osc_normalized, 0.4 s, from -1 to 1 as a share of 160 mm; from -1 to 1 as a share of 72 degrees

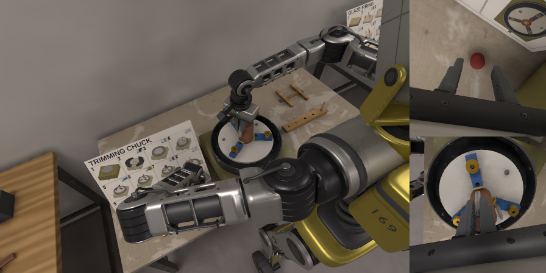R 376 125 266, 0 -1 -100, 87 50 0, 9. L 299 356 45, 0 0 -100, 27 -96 0, 46. Base. Camera -45 386 895, 57 -16 -80, -42 -90 -12

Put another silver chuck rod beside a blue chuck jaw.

[-0.001, 0.001, -0.136, 0.004, -0.002, 0.000, 1.00, 0.000, 0.000, 0.000, 0.000, 0.000, 0.000, 0.17, 0.000, 0.000, 0.000]
